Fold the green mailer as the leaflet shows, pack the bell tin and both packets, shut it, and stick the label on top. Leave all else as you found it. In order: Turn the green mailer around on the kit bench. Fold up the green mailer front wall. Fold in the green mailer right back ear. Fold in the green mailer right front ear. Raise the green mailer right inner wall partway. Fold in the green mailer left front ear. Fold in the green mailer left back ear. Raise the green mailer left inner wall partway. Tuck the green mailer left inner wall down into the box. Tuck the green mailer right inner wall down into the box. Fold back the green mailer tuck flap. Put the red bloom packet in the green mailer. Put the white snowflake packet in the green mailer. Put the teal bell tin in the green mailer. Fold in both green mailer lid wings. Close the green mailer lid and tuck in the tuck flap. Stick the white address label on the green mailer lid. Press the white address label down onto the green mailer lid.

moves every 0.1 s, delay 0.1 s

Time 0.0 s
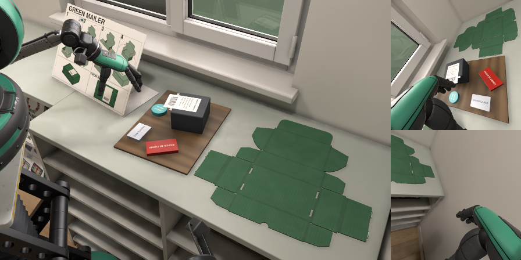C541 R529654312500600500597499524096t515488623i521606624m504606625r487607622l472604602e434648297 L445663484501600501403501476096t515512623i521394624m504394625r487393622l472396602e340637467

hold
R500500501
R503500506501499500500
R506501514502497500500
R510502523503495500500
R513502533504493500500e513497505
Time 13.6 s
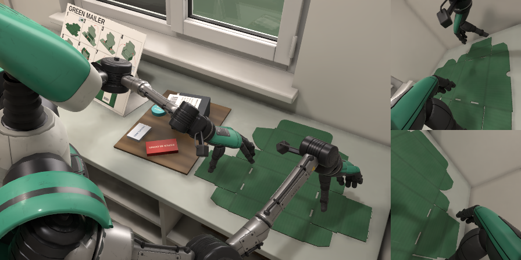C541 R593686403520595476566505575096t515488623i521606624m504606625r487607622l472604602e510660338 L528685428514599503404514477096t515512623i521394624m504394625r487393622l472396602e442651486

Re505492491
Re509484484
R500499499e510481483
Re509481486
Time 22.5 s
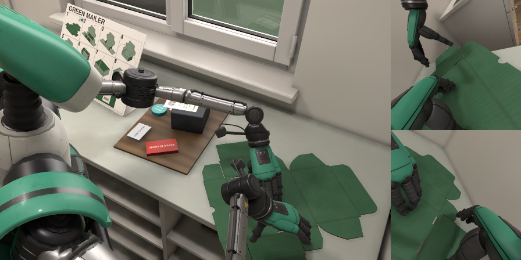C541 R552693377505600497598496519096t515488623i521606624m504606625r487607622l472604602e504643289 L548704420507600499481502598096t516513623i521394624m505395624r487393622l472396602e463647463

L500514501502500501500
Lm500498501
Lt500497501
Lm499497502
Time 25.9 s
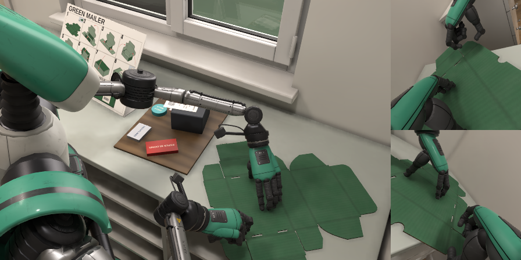C541 R525703382525597504595474516026t516517609i516575608m506543573r490540566l479539559e502653291 L548704420508600499481503598096t515512623i521394624m503391625r487393622l472396602e463647463

R503516502501501496500 Lm500500501
R508516501501501496500l501500500
R509514501500501496500 Lm500501501
R510508502e502500504 Lt500494502
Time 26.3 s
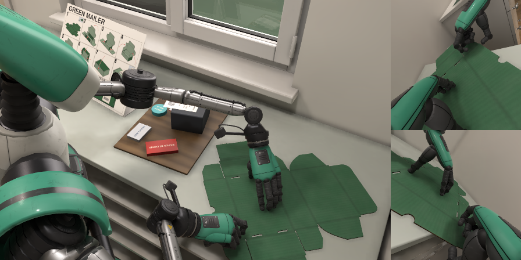C541 R524709383532595505594468514027t516517606i516577608m506543574r490540566l478539560e501658293 L548704420508600499481503598096t515513623i521394624m503391625r487393622l472396602e463647463

R511504502e503497502 Lm501501501
R513502502 Lm501502501
R511500502
R506494501
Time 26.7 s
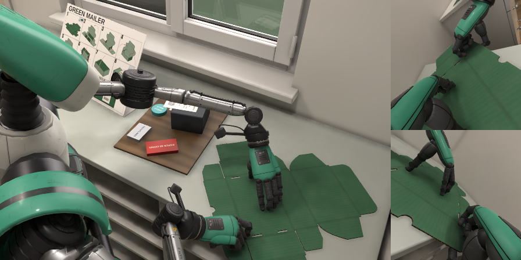C541 R528711383534594505593466513027t516518606i516576607m506543574r490540566l479539560e501658294 L548704420508600499481503598096t515513623i521394624m504392625r487393622l472396602e463647463

R502488500501500499500 Lt499493502m501503502
R502484500501501496500
R504482501501501495500
R507481502500500501500 Lt499492502m500504502
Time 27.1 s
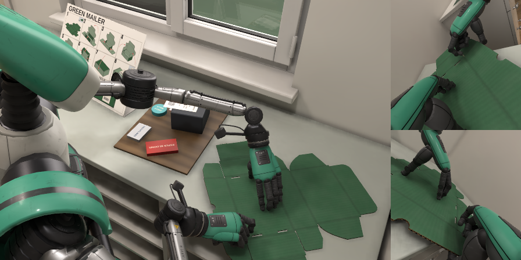C541 R529707383536593505592463513028t516517607i516577607m506543574r490540566l479539560e502657294 L548704420508600499480503598096t516513623i521394624m504392625r487393622l472396602e463647463

R511481503499499508500
R515483504498498512500
R519486504498497512500e508483499 Lm500505502
R522488505499498510500 Lt499491503m501505502
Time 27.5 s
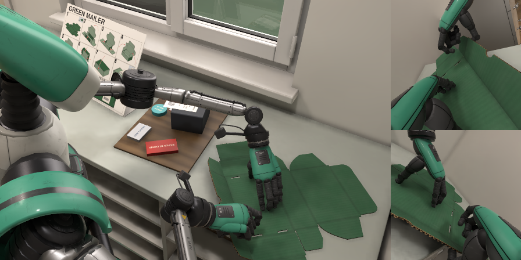C541 R533700384530595504594470514029t516516608i516577607m506543574r490540566l479539560e503653293 L548704420508600499480503598096t515514622i521394624m504392625r487393622l472396602e463647463

R524491505499499508500t500502498
R525495506499499506500 Lt499490503m501505502
R526499506500499504500 Lm501506502
R524503505t500502498
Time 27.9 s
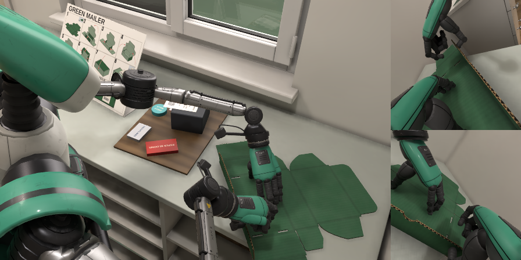C541 R541696386519598503597481517028t516516607i516577607m506543574r490540566l479539560e506649294 L548704420508600499480503598096t515513623i521394624m503392625r487393622l472396602e463647463

R522506504 Lm502507502
R518508503t500502498
R514509502
R510508501
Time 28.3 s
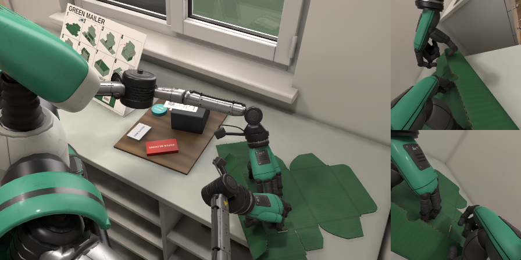C541 R550697389517598504597483518026t516518606i516577607m506543574r490540566l479539560e507649297 L548704420509600499480503598096t515513623i521394624m503392625r487393622l472396602e463647463

R507507501 Lt499490503m502508503
hold
R504505500t500500499
Lm503509502
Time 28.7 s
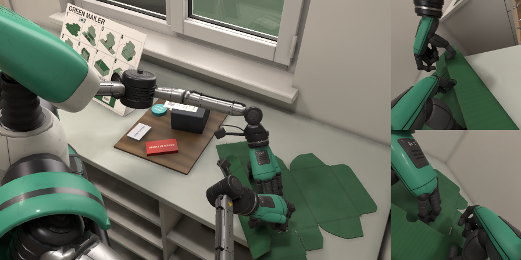C541 R551699389517598504597482518026t516518606i516577607m506543574r490540566l479539560e507650297 L548704420509600499480503598096t515512623i521394624m503392625r487393622l472396602e463648463

hold
Rt501499499
R504500499499498500500
R505489498500492498500 Lm503510502
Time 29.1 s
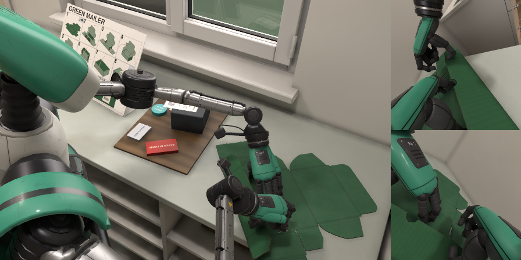C541 R551699389517598504597482518027t516518606i516577607m506543574r490540566l479539560e507650297 L548704420509600499480503598096t515513623i521394624m504392625r487393622l472396602e463648463

R508480497501486497500
R512483496500483498500t499499499e494482481 Lt498489503
R516491496500482499500t499499500
R519495496500482499500 Lm502510502
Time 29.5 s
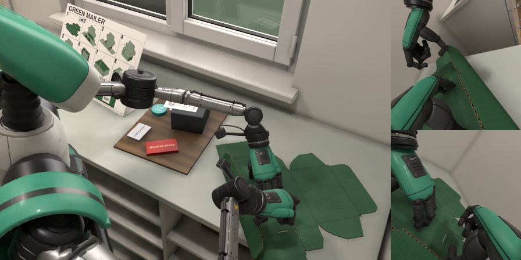C541 R555691388519598508590479537026t517518606i516577607m506543574r490540566l479539560e505643290 L549704420509600499480503598096t515513623i521394624m504393625r487393622l472396602e463647463

R519498496501482500500
R520499495501482500500 Lm502511502
R521502493501482500500 Lt498488503
R522506491501482499500
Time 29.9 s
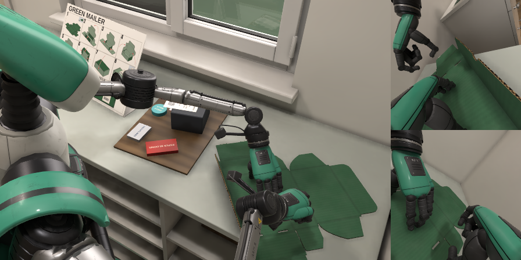C541 R563689386518598514577478560027t516518606i516577607m506543574r490540566l479539560e503640286 L549704420509600499480503598096t515513623i521394624m504393625r487393622l472396602e463647463

R523509490501482499500
R524511489501482500500
R525511489501482500500 Lm502512502
R525511489501482499500
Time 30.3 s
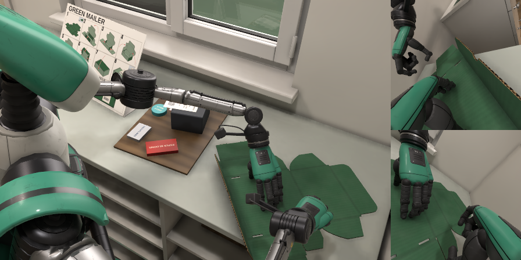C541 R571692383515597518561477576027t516518606i516577607m506543574r490540566l479539560e503639286 L549704420509600499480503598096t515513623i521394624m504393625r487393622l472396602e463647463

R524515491502482499500 Lt498487503
R522527496502482500500
R518534500501485500500
R510527501500491500500 Lm502513502
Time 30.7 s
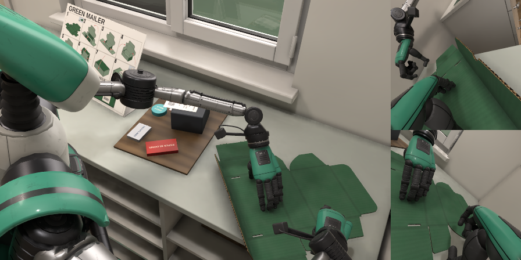C541 R580699379510597524540474588027t516518606i516577607m506543574r490540566l479539560e506644292 L549704420509600499480503598096t515513623i521394624m504393625r487393622l472396602e463647463

R504516500e502504506 Lt498486503
R501510500
R501509500 Lm502513503
Lt498485504
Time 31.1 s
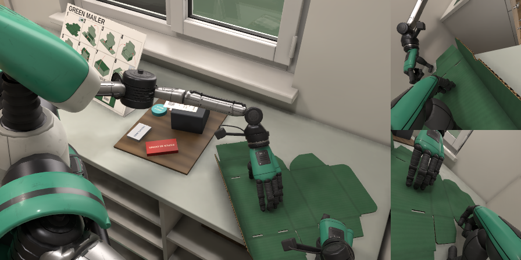C541 R583707379508597524533474591027t516518606i516577607m506543574r490540566l479539560e508648297 L549704420509600499480503598096t515513622i521394624m504393625r487393622l472396602e463648463

hold
hold
hold
Rt500499500
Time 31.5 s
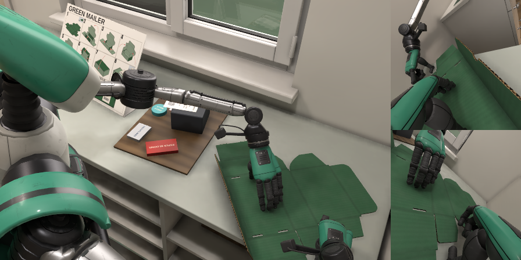C541 R583708379509597524533474591027t516517606i516577607m506543574r490540566l479539560e508648297 L549704420509600499480503598096t515512623i521394624m504393625r487393622l472396602e463648463

Lm503514502
R501503501
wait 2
R501503504
R502503507500501500500 Lm502515502
R501503510
R500503510 Lt498487503
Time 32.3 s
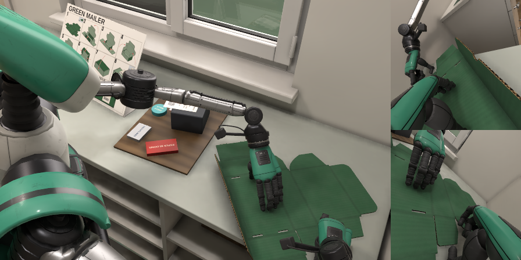C541 R583708381509597524533474591027t516517606i516577607m506543574r490540566l479539560e508648298 L549704420509600499480503598096t515512623i521394624m504393625r487393622l472396602e463648463

Lt499488503
R501502505
R501497505t502501500
R500491506 Lt499488503m503514503
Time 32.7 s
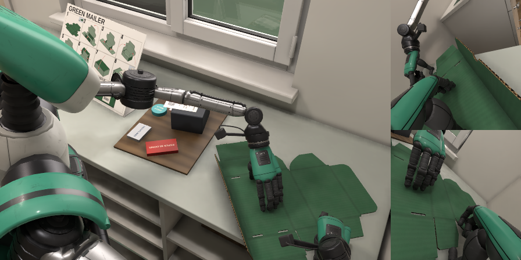C541 R582708382509597524533475591029t515516607i516577607m506543574r490540566l479539560e508648299 L549704420509600499480503598096t515512623i521394624m504394625r487393622l472396602e463648463

R500486508
R500483510t503502499
R499483513t503503499
R499484514
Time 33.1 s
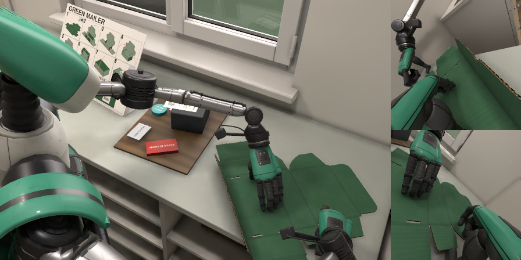C541 R582700384509597524533474591029t515515607i516577607m506543574r490540566l479539560e509645298 L549704420509600499480503598096t515512623i521394624m504394626r487393622l472396602e463648463

R500489506t503504499
R503496495t503503499 Lm503513502
R505513487t501501499
R504528486t499499500 Lt500489502
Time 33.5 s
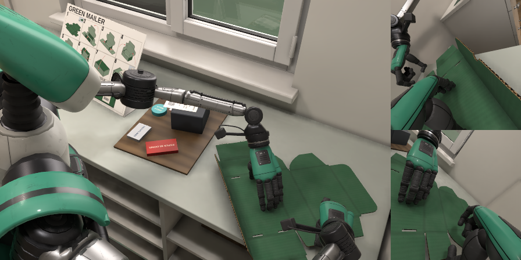C541 R582697384509597524533474591026t518519606i516577607m506543574r490540566l479539560e509644297 L549704420509600499480503598096t515512623i521394624m504393626r487393622l472396602e463647463

R503530492e498509503 Lm502514502
R502522499
R501511506t499499500
R499505509 Lt499489503
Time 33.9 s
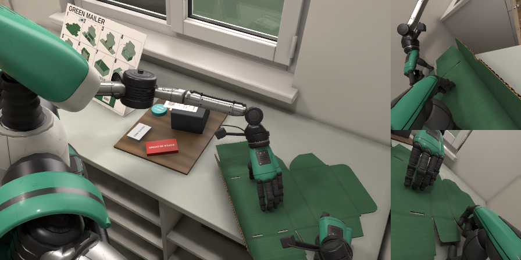C541 R583708382509597524533474591027t517518606i516577607m506543574r490540566l479539560e508648299 L549704420509600499480503598096t515512623i521394624m504394625r487393622l472396602e463647463

R499501512
R498499515 Lt500489503
R499490513 Lm502513502
R500481511
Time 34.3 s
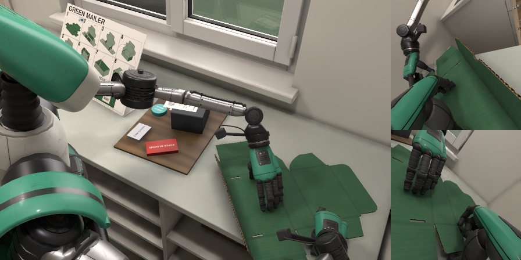C541 R582707386509597524533474591027t516517606i516577607m506543574r490540566l479539560e509648300 L549704420509600499480503598096t515512623i521394624m504394625r487393622l472396602e463647463

R499478514
R497480520
R496486525 Lm502512502
R496492527e507494513
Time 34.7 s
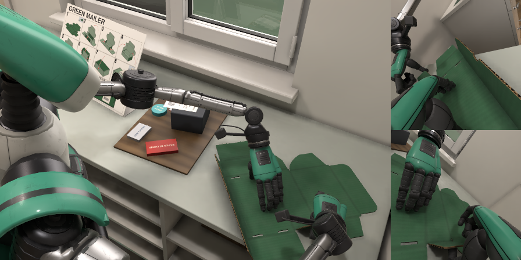C541 R580698395509597524533474591028t516517606i516577607m506543574r490540566l479539560e511644302 L549704420509600499480503598096t515512623i521394624m504394625r487393622l472396602e463647463

R496500528e507496515
R496506527
R496514524
R497518521
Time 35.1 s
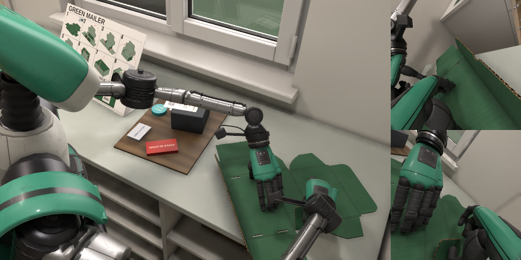C541 R578699406509597524533474591028t516517606i516577607m506543574r490540566l479539560e514644309 L549704420509600499480503598096t515512623i521394624m504394625r487393622l472396602e463647463

R498520515
R499518511
R501512506
R502506502
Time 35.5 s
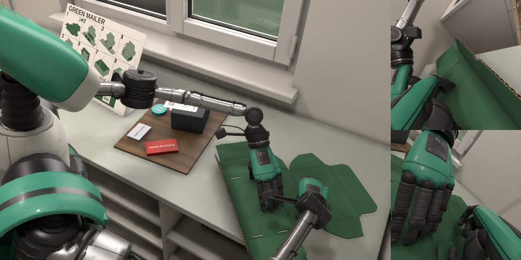C541 R577705410509597524533474591027t516517606i516577607m506543574r490540566l479539560e514647313 L549704420509600499480503598096t515512623i521394624m504394625r487393622l472396602e463647463

Lm502511502
hold
Lt501489503
hold
R501500498 Lt501490502
R504481487 Lt501491502
R506460474t501499500e498480474
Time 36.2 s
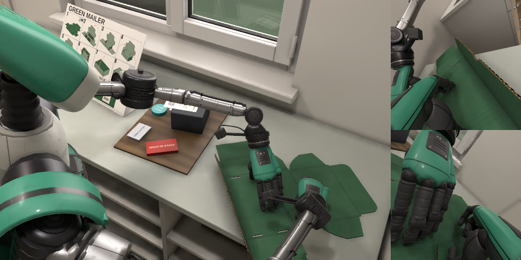C541 R577705410509597524533474591027t516518606i516577607m506543574r490540566l479539560e514647313 L549704420509600499480503598096t515512623i521394624m504394625r487393622l472396602e463647463

R501453462499501501500e494474463 Lt501491502
R489462456498503502500t500499500 Lt501492502
R472476458496505503500t499500500 Lt501493502
R456487463493507504500 Lt501494501
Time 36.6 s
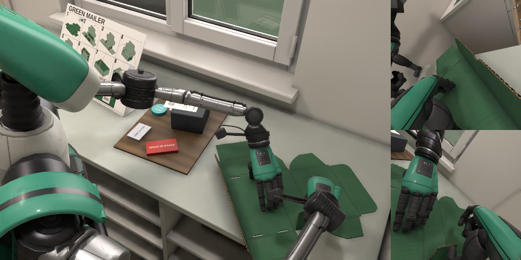C541 R574687393509597522537476590028t517517607i516577607m506543574r490540566l479539560e509636293 L549704420509600499480503598096t515512623i521394624m504394625r487393622l472396602e463647463

R447493467492508505500 Lt500495501
R446495467492509505500
R446495467493509505500 Lt500495501
R446495467493508505500 Lm502510502
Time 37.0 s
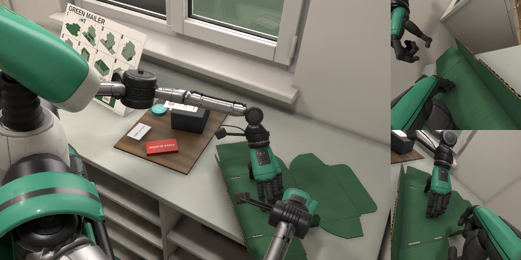C541 R555684380506599512547486587028t516517607i516577607m506543574r490540566l479539560e499632280 L549704420509600499480503598096t515513622i521394624m504394625r487393622l472396602e463647463

R445495467492508505500
R449496470492508505500
R469498481495505504500
R490500493
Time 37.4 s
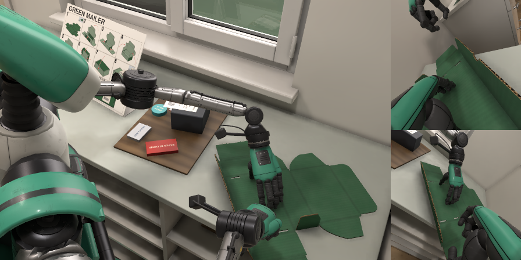C541 R529681365502600501559498581028t516517607i516577607m506543574r490540566l479539560e482626266 L549704420509600499480503598096t515512623i521394624m504394625r487393622l472396602e463647463

hold
R502501501499500501500 Lt501496501
hold
hold
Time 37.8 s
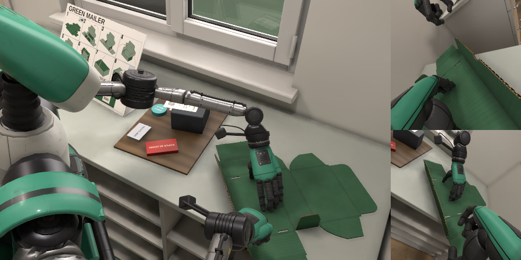C541 R528681364500600500559500581028t516517607i516577607m506543574r490540566l479539560e482626266 L549704420509600499480503598096t515512623i521394624m504394625r487393622l472396602e463647463

hold
hold
Lm502510502
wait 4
Rt501499502i500502503 Lm502509502
Rt502494510i498509512
Rt502485516i498520516 Lt501495501
Rt499476514i499524512
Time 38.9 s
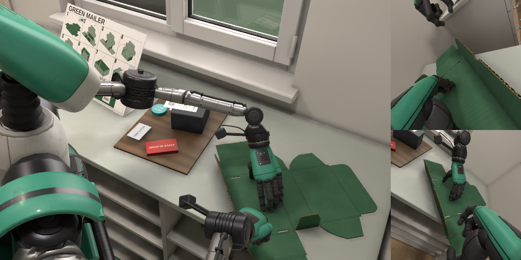C541 R528681364500600500559500581035t517513613i515583616m506543574r490540566l479539560e482626266 L549704420509600499480503598096t515513622i521394624m504394625r487393622l472396602e463647463

Rt497479507i501515505
Rt500487501i501507500
Rt499495499i501502499
Rt499497499
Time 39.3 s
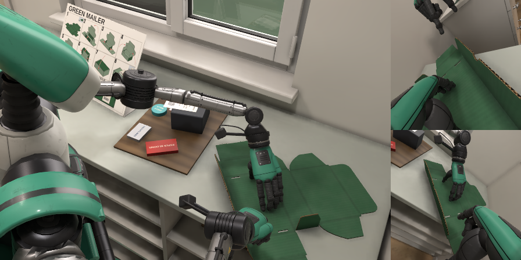C541 R528681364500600500559500581068t516490624i515604624m506543574r490540566l479539560e482626266 L549704420509600499480503598096t515512623i521394624m504394625r487393622l472396602e463647463

hold
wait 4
R501502500t500502501i499501500
R498506500500502500500t500512501i499495500
R495510500500505500500t500517501i500489500
